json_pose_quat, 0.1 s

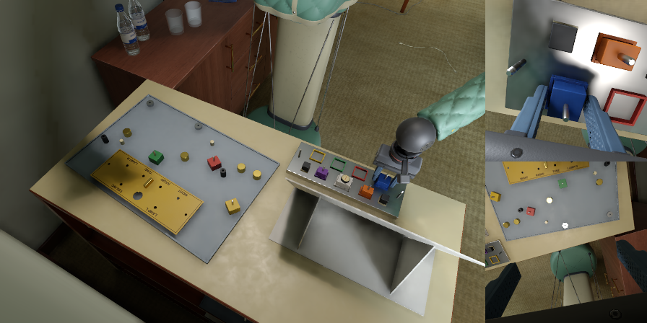R 736 -80 1364, 0 0 -100, 0 -100 0, 110. L 533 564 862, 0 1 -100, 6 -100 -1, 43. Camera 1184 457 1660, -49 -30 -82, -53 85 1
{"right": {"position": [0.736, -0.080, 1.364], "rotation": [0.001, 1.000, 0.000, -0.001], "gripper": 0.110}, "left": {"position": [0.533, 0.564, 0.862], "rotation": [0.004, -0.999, -0.032, 0.000], "gripper": 0.043}}

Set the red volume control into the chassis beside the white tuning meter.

{"left": {"position": [0.532, 0.564, 0.870]}}
